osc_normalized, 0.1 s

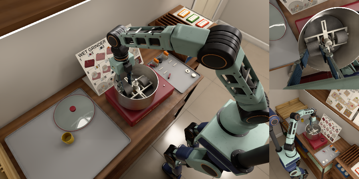R 514 237 236, -14 0 -99, -5 -100 1, 44. Base. Camera 158 552 926, 37 -40 -84, -69 -72 4

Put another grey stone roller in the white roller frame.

[-0.004, 0.000, -0.033, 0.000, 0.000, 0.000, 0.51, 0.000, 0.000, 0.000]
